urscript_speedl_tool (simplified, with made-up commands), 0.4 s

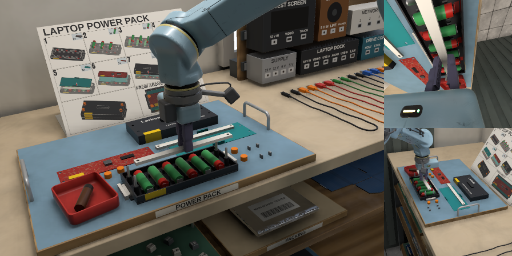R -31 328 644, 0 100 -1, 46 -1 -89, 13. Base. Camera 416, -3 42 91, 100 6 0

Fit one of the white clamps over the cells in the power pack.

speedl(in_tool([-0.029, 0.031, 0.010, 0.00, 0.00, 0.00]), a=5)
rq_move(254)
set_base([0.000, 0.000, 0.000])
